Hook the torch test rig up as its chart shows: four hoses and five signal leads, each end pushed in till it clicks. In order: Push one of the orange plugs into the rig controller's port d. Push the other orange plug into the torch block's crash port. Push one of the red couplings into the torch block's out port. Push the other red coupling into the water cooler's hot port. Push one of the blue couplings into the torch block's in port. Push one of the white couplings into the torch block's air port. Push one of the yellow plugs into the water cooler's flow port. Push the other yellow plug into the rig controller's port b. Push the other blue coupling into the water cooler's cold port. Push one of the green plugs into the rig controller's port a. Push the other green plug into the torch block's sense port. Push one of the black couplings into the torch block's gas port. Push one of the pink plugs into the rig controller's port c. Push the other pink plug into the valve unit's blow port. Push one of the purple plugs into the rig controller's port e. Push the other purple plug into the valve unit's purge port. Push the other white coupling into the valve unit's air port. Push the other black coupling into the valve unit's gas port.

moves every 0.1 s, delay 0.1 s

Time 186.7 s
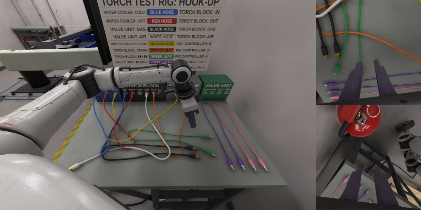C541 R604578247490598517413500450027e620535164 L541604333532595501497500600027e444546327 E528541

L537508487500507499500
L520504493500504499500
hold
L500500500
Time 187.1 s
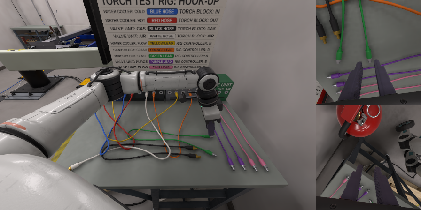C541 R604577247490598517413500450027e620535164 L557607326532595497508501600027e461546325 E528541

hold
Re499494498 L500501501e498497500
L500512502501500499500
L500527503501500498500
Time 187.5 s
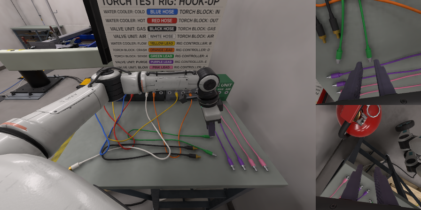C541 R604579247490598517413500450027e620535164 L557609326532595497508500600027e460548325 E528541

L500531502500500498500
L500522502
L500512500
L500504500
